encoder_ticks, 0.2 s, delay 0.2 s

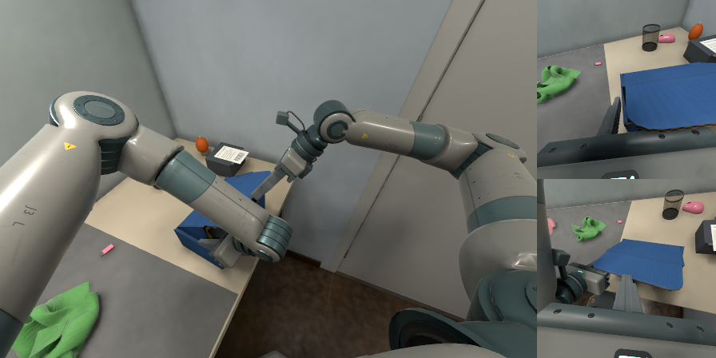R joints 67 57 -64 130 -90 64 20, 499 -127 261, 13 62 -78, 77 -56 -32, 0. L joints 96 -11 -123 117 -108 106 173, 484 26 149, 57 51 -64, 66 -75 0, 26. Torso joints 880. Base. Camera 133 -29 693, 67 -23 -71, -33 -94 0
2815,2692,1315,3522,1029,2777,2281,0,3143,1921,643,3381,818,3258,4013,26,880,0,0,2048

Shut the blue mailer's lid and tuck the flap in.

2818,2691,1308,3521,1026,2774,2283,0,3147,1945,708,3446,866,3266,3950,26,882,0,0,2048
